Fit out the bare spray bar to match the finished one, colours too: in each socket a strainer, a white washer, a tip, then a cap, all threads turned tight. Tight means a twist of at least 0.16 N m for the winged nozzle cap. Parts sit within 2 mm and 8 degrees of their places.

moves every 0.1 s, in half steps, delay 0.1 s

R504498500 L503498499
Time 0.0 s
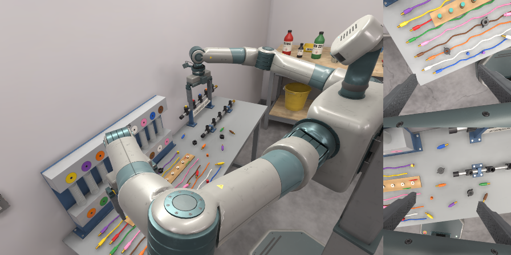C535 R499651521500600500575500567128e583596527 L444658370500600500575500567128e491579299

R506500492
R511506481
R518514462
R526522444
R534530423
R541536407
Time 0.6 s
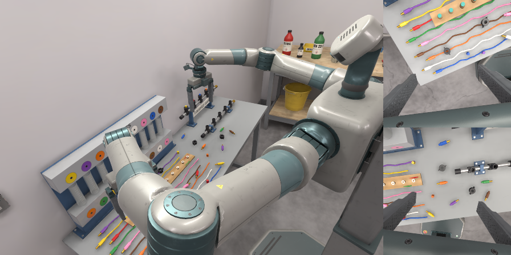C535 R500653517500600500575500567128e584598528 L444658370500600500575500567128e491579299

R544540397
R546542391
R544540395
R540538404
R534530421
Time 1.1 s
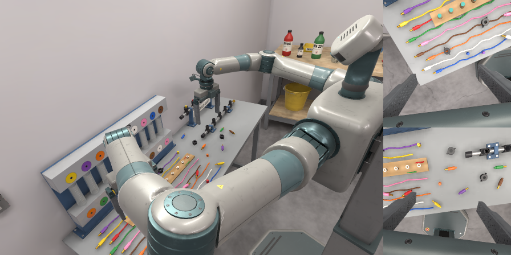C535 R509661495500600501575499567128e586603530 L444658370500600500575500567128e491579299

R528524440
R520514461
hold
hold
hold
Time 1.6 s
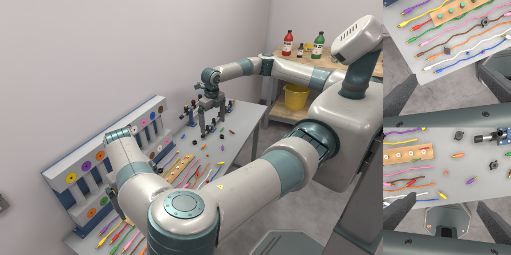C535 R512665486500600500575500567128e585605530 L444658370500600500575500567128e491579299

hold
R503498499
hold
hold
R504496500
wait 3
R504498500
B502502505
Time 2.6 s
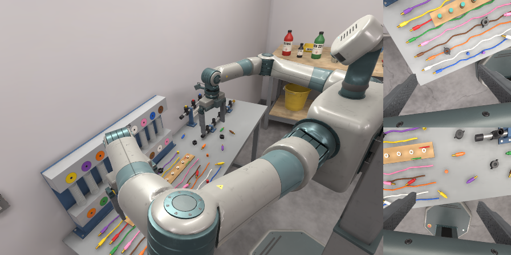C535 R513665485500600500575500567128e585605530 L444658370500600500575500567128e491579299

B508509516
B515518532
B522527547
B527534558
B531539565
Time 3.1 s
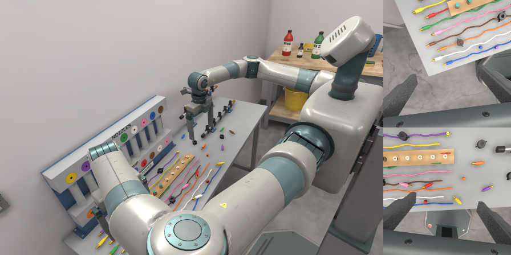C535 R488665469500600500565500576128e554605523 L435658346500600500565500576128e491580282

L503498497 B532541569
B531540570
B528537565
B524531556
R507496503 B519524543
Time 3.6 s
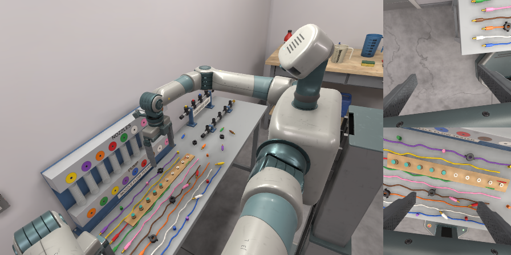C535 R448665431501600500545499589128e500605499 L427658298500600500545500589128e498579250

B513516529
B506507513
hold
hold
hold
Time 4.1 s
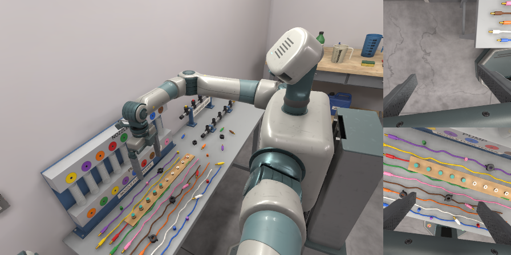C535 R442665422500600500540500592128e489605493 L428657289500600500540500592128e500579243

hold
hold
hold
hold
hold
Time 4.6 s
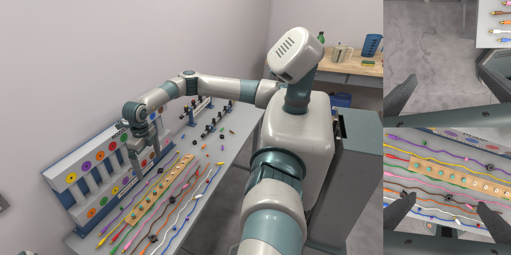C535 R442665421500600500540499592128e489605492 L427658288500600500540500592128e500579243

hold
hold
hold
R494510493
R485524484500502500483
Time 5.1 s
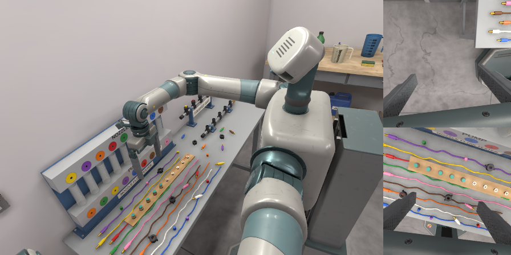C535 R442666422500600500540500592128e489605492 L427658288500600500540500592128e500579244

R471548471
R458568458500504500462
R446586446500504500500
R438596438499506502469
R435604435499506502500
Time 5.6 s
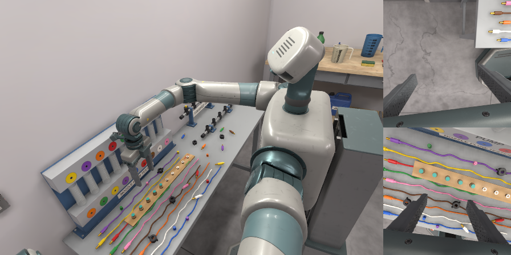C535 R434677415501600500542499591068e486611484 L428658288500600500540500592128e500579244

R434606434499508502479
R435606435
R438604438501506503500
R448596450
R460584462500504504500
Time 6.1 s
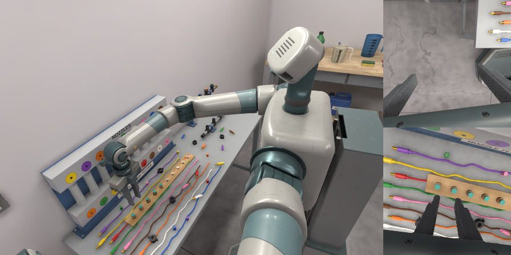C535 R420700401502600500546499589032e481624460 L428658288500600500540500592128e500579244

R478564476
R490544489498502504497
R497526497
hold
R502504501
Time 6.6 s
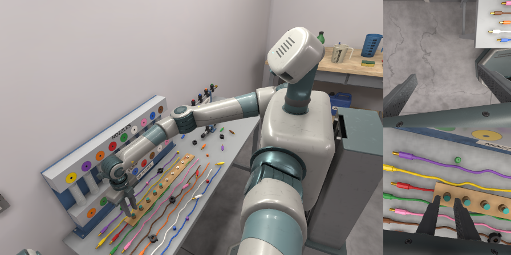C535 R417709398500600500547500588029e481629454 L428658288500600500540500592128e500579244

hold
hold
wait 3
R504504502
R504512502
R504518502
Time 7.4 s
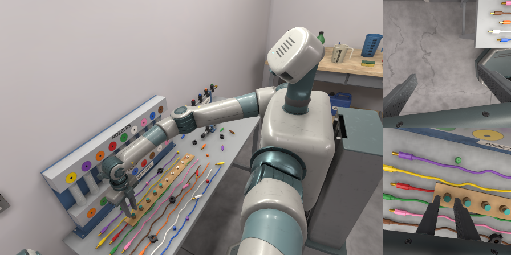C535 R417709398500600500547500588029e481630454 L428658288500600500540500592128e500579244

R504520502
R504520502
R504516502
R504510500
hold
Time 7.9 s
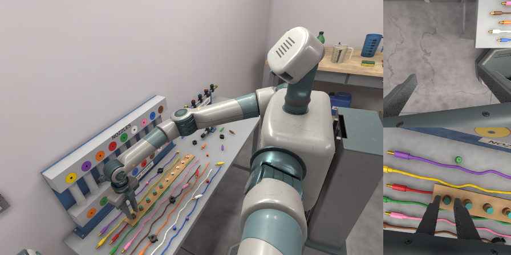C535 R417714398500600500547500588029e482632453 L428658288500600500540500592128e500579244

hold
R504498502500500500481
hold
hold
R502498501
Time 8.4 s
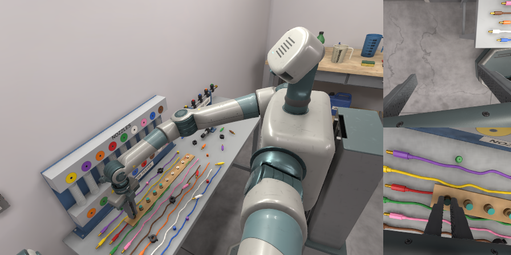C535 R417714398500600500547500588014e482633453 L428658288500600500540500592128e500579244

hold
hold
hold
R504484502
R504470502
R506452507
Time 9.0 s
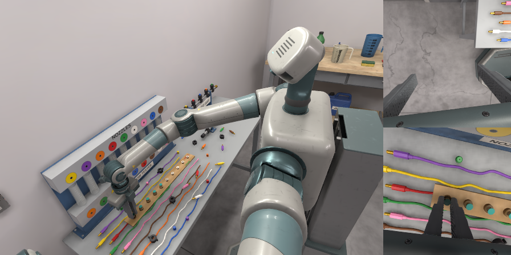C535 R417713398500600500547500588014e482632453 L428658288500600500540500592128e500579244

R512440517
R528438544500502500500
R548442573
R563454602500504500500
R575468619501506498500
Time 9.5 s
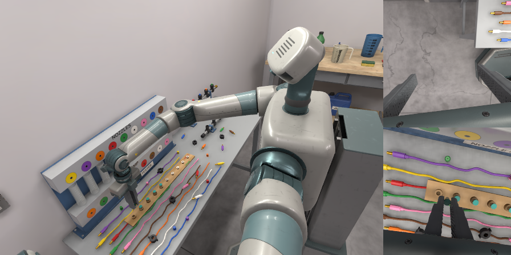C535 R422702407499600500548500588014e482626468 L428658288500600500540500592128e500579244

R582480628501508498500
R583488631499508497500
R584490632499508497500
R584492634499508497500
R584492634501510498500
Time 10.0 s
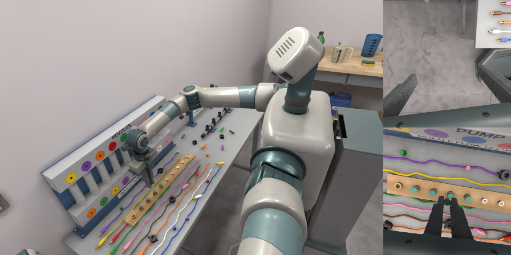C535 R437699432499600500552500585014e492624498 L428658288500600500540500592128e500579243

R584492634501510498500
R584492632501510498500
R584492632501510498500
R583492631501510498500
R583492631501512498500
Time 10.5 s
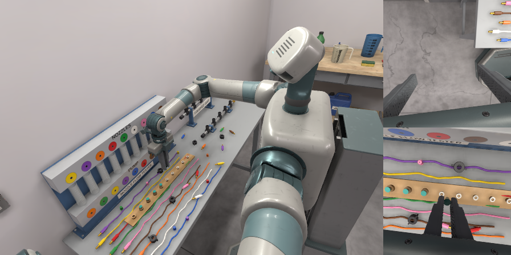C535 R453698458500600500558500581014e509622522 L428658288500600500540500592128e500579243

R583492631501512498500
R582492633500512500500
R582490633500510500500
R582490633500510500500
R583492631501510498500
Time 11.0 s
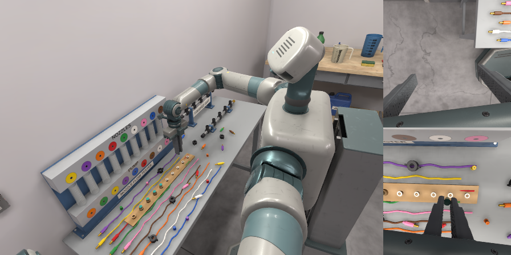C535 R467697481499600500564500577014e527621537 L428658288500600500540500592128e500580243

R583492631501510498500
R583492631501510498500
R583492631500510500500
R583492631500510500500
R583492631500510500500
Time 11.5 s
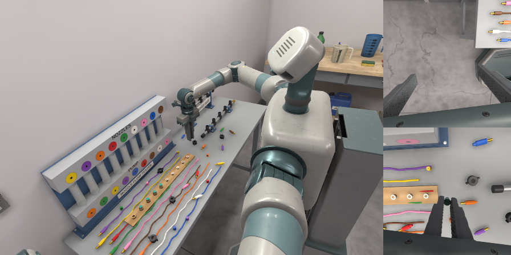C535 R484695509500600500569500572014e558619551 L428658288500600500540500592128e500580243

R583492631501510498500e618480526
R582492633501508498500
R581494630501508498500
R578498627
R569506612502506501500
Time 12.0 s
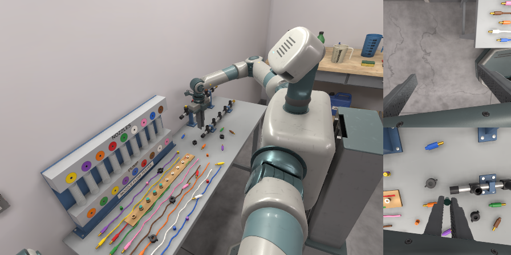C535 R500694534501600499573500568014e581616555 L428658288500600500540500592128e500580243

R557516590
R538524560
R522526532
R509520513
R503512503
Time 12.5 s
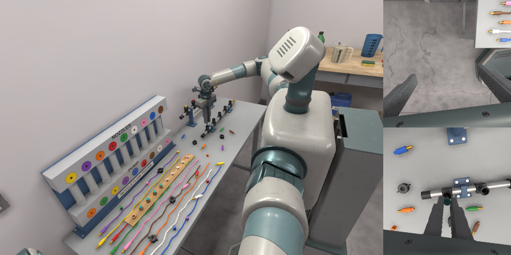C535 R507699546500600500574500567014e590617555 L428658288500600500540500592128e500580243

L503498499
R503500499
hold
hold
R501506498
R500514500
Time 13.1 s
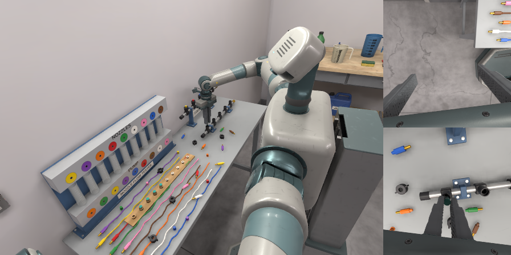C535 R507699546500600500574500567014e590617555 L428658288500600500540500592128e500580243

R500522500
R500526500
R501524498
R501520498
hold
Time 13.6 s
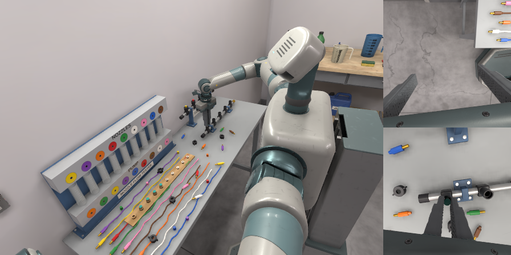C535 R507704546500600500574500567014e590618555 L428658288500600500540500592128e500580243

hold
hold
hold
R502500501500500500511
hold
hold
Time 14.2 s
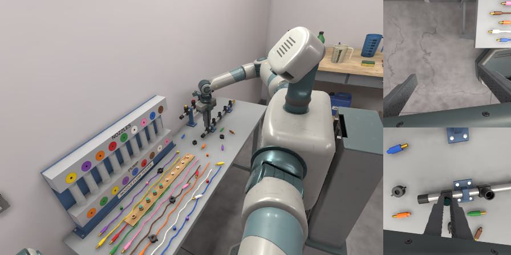C535 R507705546500600500574500567025e589619555 L428658288500600500540500592128e500580243

hold
hold
hold
R500486496
R496474489
R482466467
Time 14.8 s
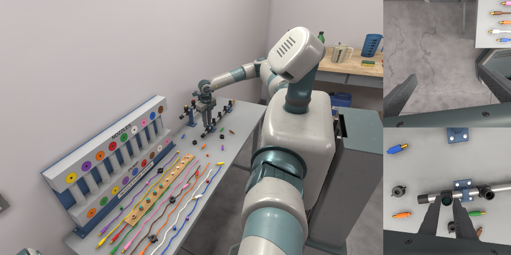C535 R506704546500600500574500567025e589619555 L428658288500600500540500592128e500580243

R470470442
R452480414e436498499
R441490395e414502495
R435498384e400508491
R431502378e390510486
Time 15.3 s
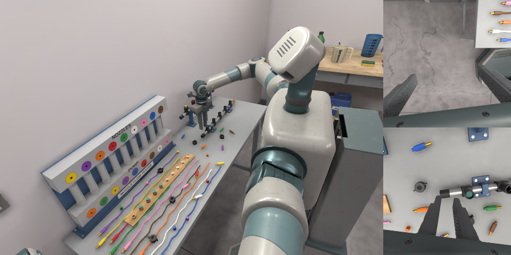C535 R497700530500600501574499567025e577619555 L428658288500600500540500592128e500580243

R431504378
R430504375499500502503
R432506376
R432506376
R432506376498500499500
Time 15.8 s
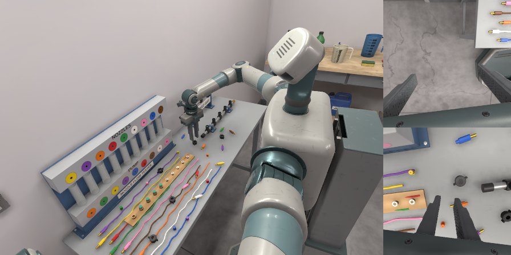C535 R483701506500600501574499567028e555622550 L428658288500600500540500592128e500580244

R430506375
R430506375
R429506377e379516433
R432506376e383512428
R431506378e385512420
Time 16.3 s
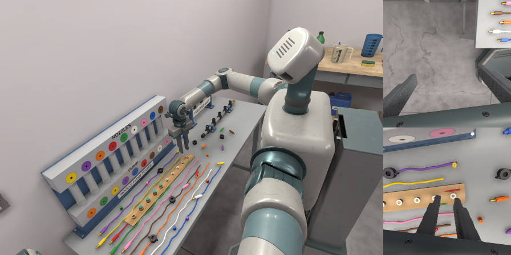C535 R469703482501600500574499567028e531625539 L428658288500600500540500592128e500580244

R432506376499500502500e391514416
R431506378e394516409
R433512378e401516405
R435518384
R447528405
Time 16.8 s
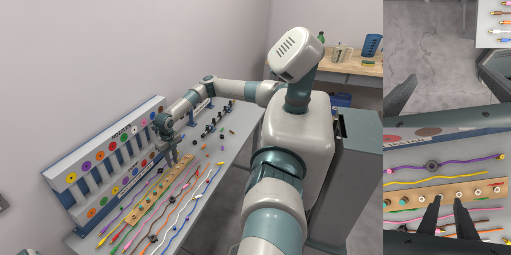C535 R456705460501600500574499567028e514627525 L428658288500600500540500592128e500580243

R460536429
R477538459
R490534480
R499522493
hold
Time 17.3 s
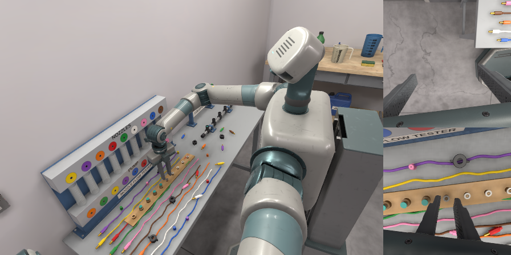C535 R449712449501600500574499567028e504632513 L428658288500600500540500592128e500579243

hold
hold
hold
R502508501
R502516501
R502522501
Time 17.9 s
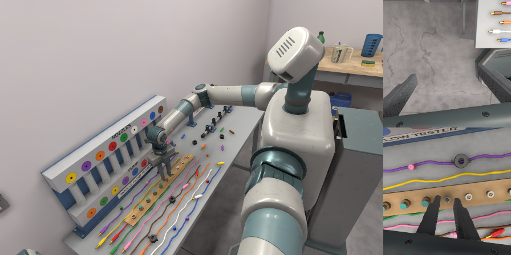C535 R449713449500600500574500567028e504633513 L428658288500600500540500592128e500579243

R502520501
R502514501
hold
hold
hold
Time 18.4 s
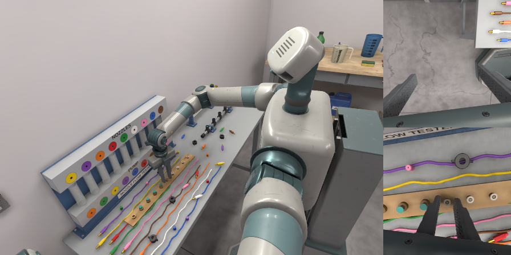C535 R449716449500600500574500567028e504635512 L428658288500600500540500592128e500579243

R502500501500500500482
hold
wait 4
R504484502
R505470503
R512448517
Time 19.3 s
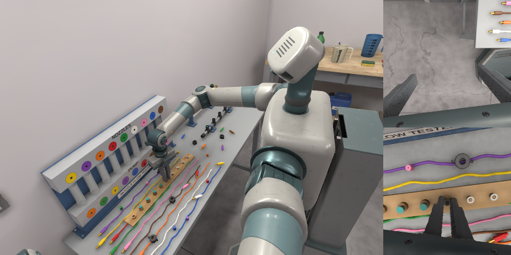C535 R449716449501600500574499567014e504635512 L428658288500600500540500592128e500579243

R523436535
R540438565
R556446592
R569462613
R575472623
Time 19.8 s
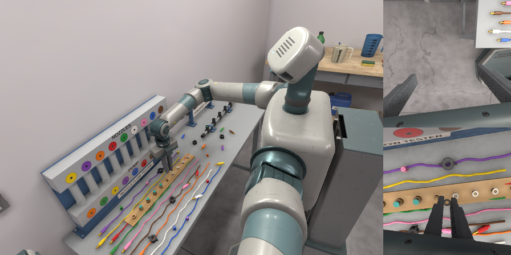C535 R455705459500600500574500567014e513627524 L428658288500600500540500592128e500579243

R576480626
R576482626
R576484626
R577484628
R577486628
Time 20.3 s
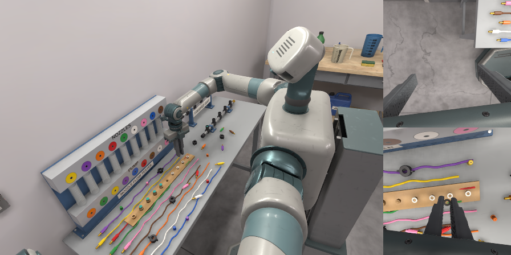C535 R469701483500600500574500567014e535624541 L428658288500600500540500592128e500580243

R579484629e619478557
R578484627e621476552
R578484627e620474545
R577486628
R575484628
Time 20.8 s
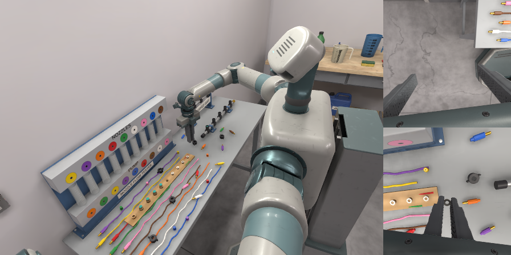C535 R483699506500600500574500567014e555621550 L428658288500600500540500592128e500580243

R577484628
R576484626
R576488626
R574492620
R566502605
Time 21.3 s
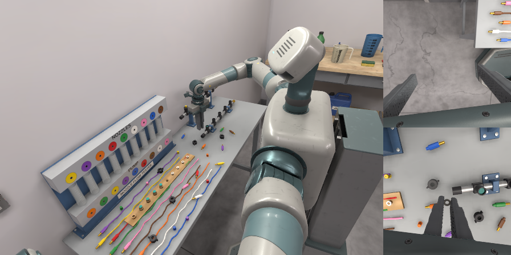C535 R497696530500600500574500567014e578617555 L428658288500600500540500592128e500580243

R553512584
R534520555
R517524530
R508518512
hold
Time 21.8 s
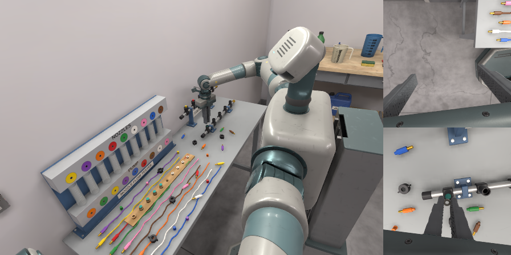C535 R506698546501600500574500567014e590617555 L428658288500600500540500592128e500580243

R503504499
hold
hold
hold
R500506500
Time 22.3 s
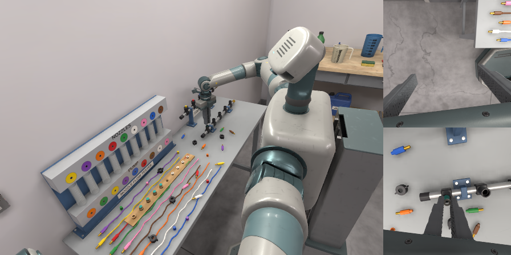C535 R507700546501600500575500567014e590618555 L428658288500600500540500592128e500580243

R500512500e491498500
R500518500
R500520500
R503520499
R503518499
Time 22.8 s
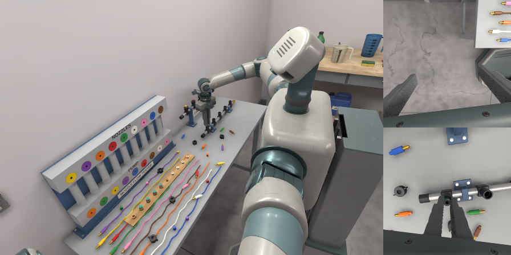C535 R506703546501600500575500567014e589618555 L428658288500600500540500592128e500580243

R503512499
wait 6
R503502499
hold
hold
R503502499500500500511
hold
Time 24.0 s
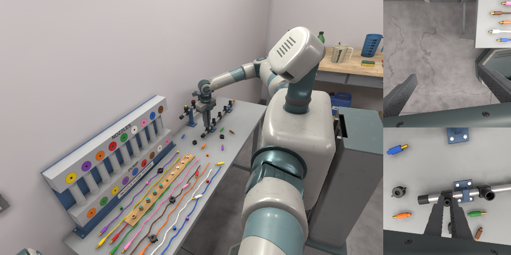C535 R506705546500600500575500567015e589618555 L428658288500600500540500592128e500580243

hold
hold
hold
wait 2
R499486497
R494474493
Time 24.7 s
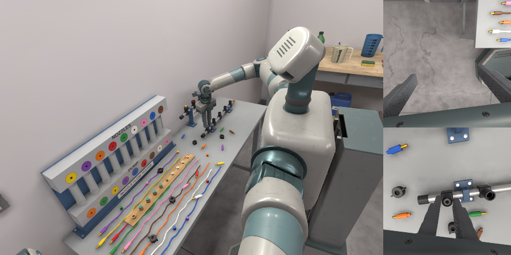C535 R506705546501600500575500567025e589619555 L428658288500600500540500592128e500580243

R478468476501498503500
R460472457
R439484436503494503500
R423494420505492504500
R412504409506490505500
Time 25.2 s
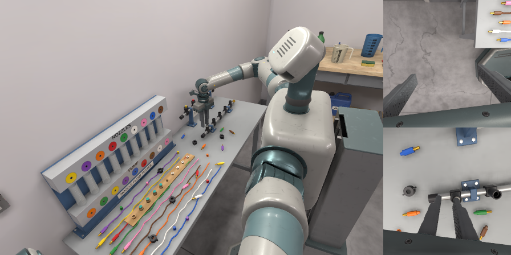C535 R501701541499600501574500568025e584618555 L428658288500600500540500592128e500580243

R409508402506490505500e392514485
R407510402506488507500e384510479
R407512402507488508503
R407512402507488510500
R409514402507488510500
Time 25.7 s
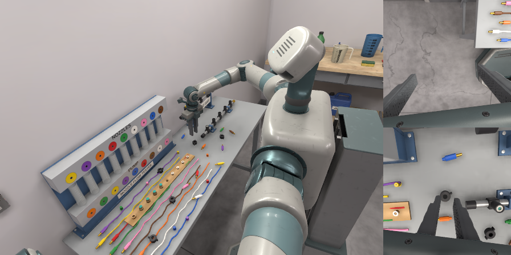C535 R483703523496600505569499573028e563621553 L428658288500600500540500592128e500580243

R410518405505488509500
R415526412504490506500
R429534430504492506500
R447540449
R469538472
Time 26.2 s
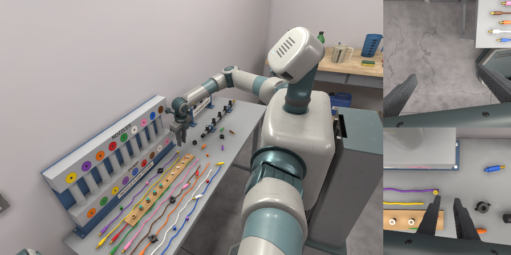C535 R464708504491599509563499578028e540626544 L427658288500600500540500592128e500580243

R484532488
R495522497499498502500
hold
hold
hold
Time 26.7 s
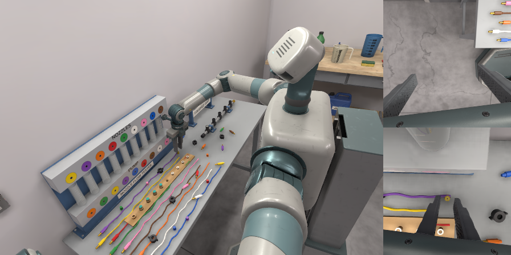C535 R461713502489599509562500578028e538629542 L428658288500600500540500592128e500580243

hold
hold
hold
R504498502
R503496503
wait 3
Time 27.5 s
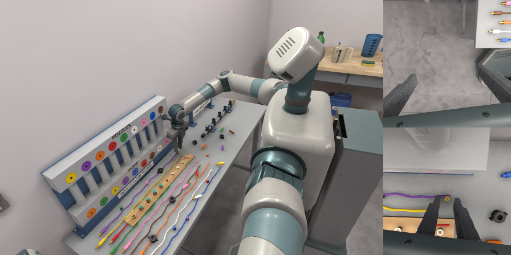C535 R461713502489599508562500579028e538629542 L428658288500600500540500592128e500580243

R502506501
R501514503
R501522503
R500524504
R501524503
R501520503
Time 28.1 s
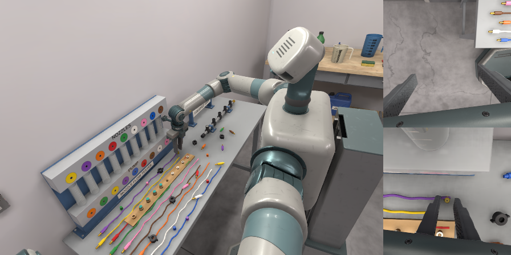C535 R460716502489599508562500579028e538630542 L428658288500600500540500592128e500580243

hold
R501506503
hold
R502500501500500500481
hold
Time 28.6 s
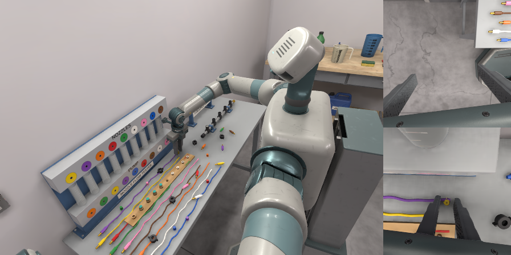C535 R460718502489599508562500579028e538632541 L428658288500600500540500592128e500580243

hold
hold
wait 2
R503486499
R506470501
R515450505
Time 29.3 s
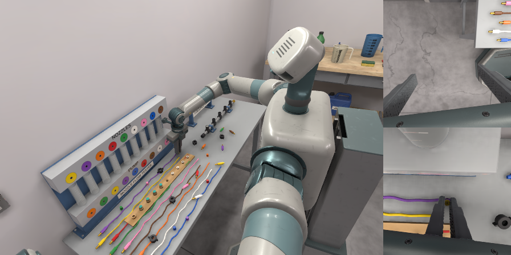C535 R460718502489599508562500579011e538631542 L428658288500600500540500592128e500580243

R528436515500502500500
R551430537500504500500
R573432560500506500500
R589442583500508500500e602456547
R599454595500510500500
